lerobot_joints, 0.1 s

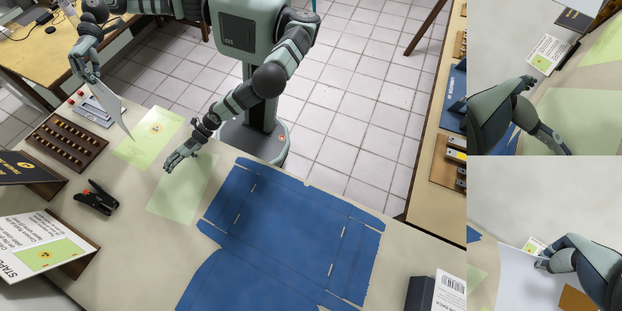R joints 96 64 123 110 62 15 -45, 566 -222 1155, 43 41 -81, 88 0 47, 0, tips 11 34 105, 16 45 106, 4 45 106, -10 45 101. L joints 102 7 43 100 16 59 -30, 578 -14 833, 50 -13 -86, -83 22 -51, 81, tips 10 31 88, 18 -110 90, 4 -111 91, -11 -111 88. Torso joints 685. Base. Camera 805 397 1606, -39 -28 -87, -48 87 -6
{"right_j1.pos": 95.7, "right_j2.pos": 63.6, "right_j3.pos": 122.7, "right_j4.pos": 110.1, "right_j5.pos": 62.2, "right_j6.pos": 14.8, "right_j7.pos": -45.0, "right_grip.pos": 0, "right_thumb_x.pos": 11.1, "right_thumb_y.pos": 34.4, "right_thumb_z.pos": 105.1, "right_index_x.pos": 15.5, "right_index_y.pos": 45.0, "right_index_z.pos": 105.8, "right_middle_x.pos": 3.6, "right_middle_y.pos": 45.4, "right_middle_z.pos": 106.1, "right_ring_x.pos": -10.1, "right_ring_y.pos": 44.6, "right_ring_z.pos": 100.7, "left_j1.pos": 101.9, "left_j2.pos": 6.8, "left_j3.pos": 42.8, "left_j4.pos": 99.7, "left_j5.pos": 15.5, "left_j6.pos": 59.5, "left_j7.pos": -30.2, "left_grip.pos": 100, "left_thumb_x.pos": 10.4, "left_thumb_y.pos": 30.7, "left_thumb_z.pos": 88.1, "left_index_x.pos": 17.8, "left_index_y.pos": -109.9, "left_index_z.pos": 89.6, "left_middle_x.pos": 3.5, "left_middle_y.pos": -110.5, "left_middle_z.pos": 90.9, "left_ring_x.pos": -10.7, "left_ring_y.pos": -111.3, "left_ring_z.pos": 88.1, "t1.pos": 685.4, "forward.pos": 0.0, "left.pos": 0.0, "turn_left.pos": 0.0}

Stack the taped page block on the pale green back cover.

{"right_j1.pos": 95.5, "right_j2.pos": 63.1, "right_j3.pos": 122.4, "right_j4.pos": 109.3, "right_j5.pos": 62.0, "right_j6.pos": 14.9, "right_j7.pos": -45.6, "right_grip.pos": 0, "right_thumb_x.pos": 14.6, "right_thumb_y.pos": 57.5, "right_thumb_z.pos": 94.6, "right_index_x.pos": 16.3, "right_index_y.pos": 31.2, "right_index_z.pos": 100.1, "right_middle_x.pos": 4.0, "right_middle_y.pos": 37.8, "right_middle_z.pos": 102.0, "right_ring_x.pos": -10.1, "right_ring_y.pos": 44.5, "right_ring_z.pos": 100.6, "left_j1.pos": 101.6, "left_j2.pos": 6.3, "left_j3.pos": 41.8, "left_j4.pos": 98.9, "left_j5.pos": 14.3, "left_j6.pos": 59.5, "left_j7.pos": -30.4, "left_grip.pos": 100, "left_thumb_x.pos": 13.4, "left_thumb_y.pos": 32.7, "left_thumb_z.pos": 87.2, "left_index_x.pos": 17.8, "left_index_y.pos": -109.9, "left_index_z.pos": 89.6, "left_middle_x.pos": 3.6, "left_middle_y.pos": -110.2, "left_middle_z.pos": 90.8, "left_ring_x.pos": -10.6, "left_ring_y.pos": -111.4, "left_ring_z.pos": 88.0, "t1.pos": 685.4, "forward.pos": -50.5, "left.pos": 0.0, "turn_left.pos": 0.0}
